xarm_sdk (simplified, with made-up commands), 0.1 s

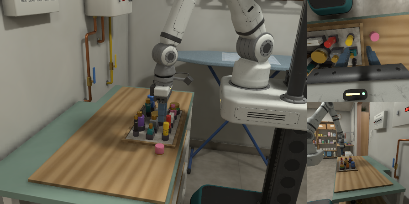R 379 259 129, 0 0 -100, 1 100 0, 43. Base. Camera 237 1168 544, 18 -91 -37, -98 -20 2
arm.set_servo_cartesian([378.8, 259.2, 129.0, 179.8, 0.1, 179.5])
arm.set_gripper_position(330)
base.move(0.0, 0.0, 0.0)

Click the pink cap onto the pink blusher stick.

arm.set_servo_cartesian([376.3, 305.2, 126.8, 179.6, 0.1, 179.5])
base.move(-0.1, 0.0, 0.0)
